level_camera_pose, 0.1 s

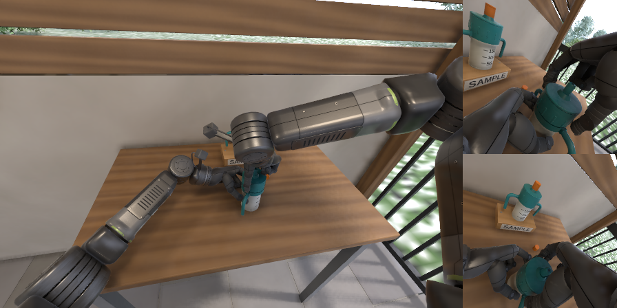R 81 367 358, 0 100 -1, 49 1 87, 71, tips 15 4 125, 24 90 125, 6 90 126, -10 40 64, -22 39 58. L 78 435 362, 75 45 -49, -55 0 -84, 51, tips 16 -13 124, 24 -79 125, 6 -79 125, -10 -43 56, -22 -42 51. Camera 487, 3 62 78, 100 -5 0
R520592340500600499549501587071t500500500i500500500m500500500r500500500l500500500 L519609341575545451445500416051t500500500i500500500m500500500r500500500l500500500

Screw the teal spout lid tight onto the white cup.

R520592339500600499500501600071r500500501l500500501 L519609341575545451445500416036t502466492i499516497m500517496l501501501
